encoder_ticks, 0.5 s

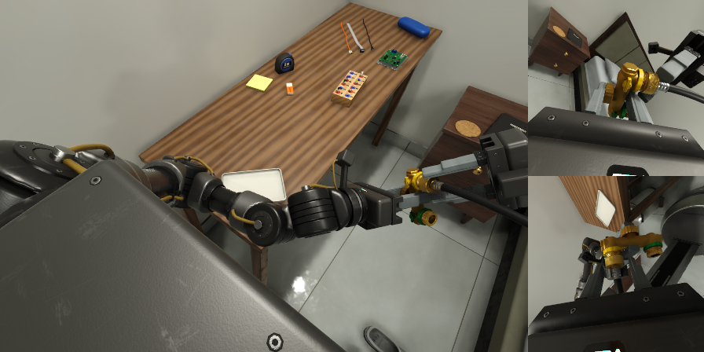R joints 88 26 -87 90 -55 41 -20, 490 -17 259, -40 70 -59, -6 -66 -75, 43. L joints 32 26 -77 127 37 -45 -120, 501 -1 202, 80 -59 -13, -38 -66 64, 36. Torso joints 718. Camera 109 45 645, 46 37 -81, 62 -78 0
3054,2346,1057,3071,1417,2517,1819,43,2417,2349,1168,3492,2464,1539,684,36,718

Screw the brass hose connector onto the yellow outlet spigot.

3319,2141,850,3137,1300,2346,1463,43,2417,2350,1168,3493,2464,1539,685,0,718
